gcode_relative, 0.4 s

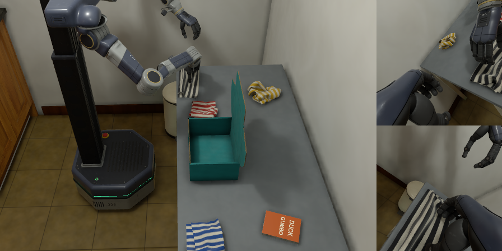R 482 24 844, 0 3 -100, 3 100 3, 63, tips 15 8 125, 21 86 125, 4 86 125, -13 87 121, -28 88 109. L 489 251 942, 12 -7 -99, -86 49 -14, 43, tips 15 -18 124, 21 -76 125, 4 -76 125, -12 -76 122, -27 -78 109. Base. Camera 448 -1612 2044, 1 72 -69, 100 -2 0

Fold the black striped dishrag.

T1 G91 G1 X0.6 Y0.5 Z-16.8 A0.2 B0.5 C-0.8 S63.8
T2 G91 G1 X0.0 Y0.0 Z0.0 A0.0 B0.0 C0.0 S42.7
